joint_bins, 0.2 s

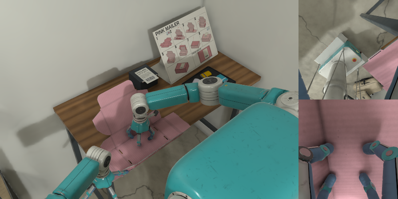R joints 72 12 -72 59 72 -82 -73, 503 -16 815, 0 0 -100, -68 73 0, 60, tips 0 -38 123, 38 0 123, 0 35 123, -38 0 123. L joints 53 56 -70 111 69 -79 -115, 394 248 809, -1 0 -100, 100 0 -1, 126, tips 0 103 101, 104 0 100, 0 -104 100, -104 0 100. Torso joints 454. Base. Camera -144 467 1841, 55 -46 -70, -64 -77 -1

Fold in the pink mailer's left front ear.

128 128 128 128 128 128 128 126 128 128 128 128 128 128 128 128 128 128 128 128 135 118 129 109 133 126 119 255 128 128 128 128 128 128 128 128 128 128 128 128 128 128 128 128
